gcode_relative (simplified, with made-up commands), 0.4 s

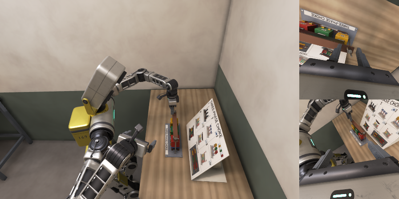R 245 -264 394, 38 72 -58, 83 -54 -13, 110. L 480 100 178, 0 -1 -100, 16 99 -1, 45. Base. Camera 251 -742 988, 8 77 -63, 98 -16 -8

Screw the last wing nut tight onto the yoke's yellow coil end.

T2 G91 G1 X-54.1 Y-10.2 Z51.9 A0.0 B0.0 C0.0 S59.5
